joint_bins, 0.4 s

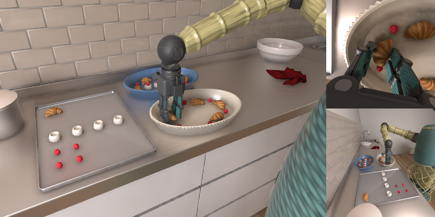R joints 114 34 64 119 102 71 87, 615 -51 49, -1 -2 -100, -15 -99 2, 36. Torso joints 609. Base. Camera 107 366 475, 68 -51 -53, -60 -80 1

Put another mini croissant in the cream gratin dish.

124 127 125 128 123 124 129 92 128 128 128 128
